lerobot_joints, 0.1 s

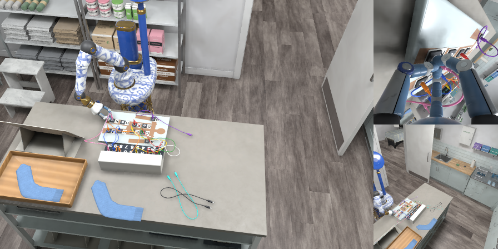R joints 39 34 7 123 46 57 -150, 403 -24 44, 9 72 -68, 13 67 73, 0, tips 0 -2 140, 10 -3 142, -6 6 143. Torso joints 526. Base. Camera 1869 646 1796, -64 -6 -76, -11 99 1
{"j1.pos": 39.0, "j2.pos": 33.5, "j3.pos": 7.2, "j4.pos": 122.8, "j5.pos": 46.2, "j6.pos": 57.4, "j7.pos": -150.1, "grip.pos": 0, "thumb_x.pos": 0.0, "thumb_y.pos": -1.6, "thumb_z.pos": 139.7, "index_x.pos": 9.6, "index_y.pos": -3.0, "index_z.pos": 142.3, "middle_x.pos": -5.5, "middle_y.pos": 6.1, "middle_z.pos": 143.5, "t1.pos": 526.1, "forward.pos": 0.0, "left.pos": 0.0, "turn_left.pos": 0.0}

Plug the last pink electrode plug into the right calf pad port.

{"j1.pos": 39.1, "j2.pos": 34.2, "j3.pos": 7.2, "j4.pos": 122.9, "j5.pos": 46.2, "j6.pos": 56.8, "j7.pos": -150.7, "grip.pos": 0, "thumb_x.pos": 0.0, "thumb_y.pos": -9.6, "thumb_z.pos": 146.7, "index_x.pos": 8.6, "index_y.pos": 5.0, "index_z.pos": 146.3, "middle_x.pos": -11.5, "middle_y.pos": 7.1, "middle_z.pos": 146.5, "t1.pos": 526.0, "forward.pos": -0.1, "left.pos": -0.1, "turn_left.pos": 0.0}
